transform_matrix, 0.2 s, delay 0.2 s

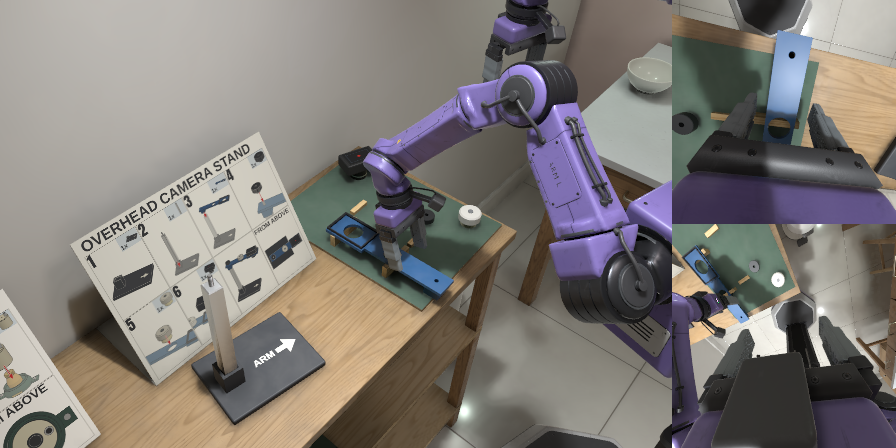R 488 37 385, 0 0 -100, 0 -100 0, 94. L 459 268 76, -30 -8 -95, -27 96 0, 72. Camera -210 883 1024, 60 -40 -70, -55 -84 0
right matrix: 1.000 0.000 0.000 0.488 0.000 -1.000 0.000 0.037 0.000 0.000 -1.000 0.385; gripper: 0.094
left matrix: -0.914 -0.275 -0.297 0.459 -0.261 0.962 -0.085 0.268 0.309 0.000 -0.951 0.076; gripper: 0.072

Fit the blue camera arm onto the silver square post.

left matrix: -0.915 -0.275 -0.297 0.459 -0.261 0.962 -0.085 0.268 0.309 0.000 -0.951 0.067
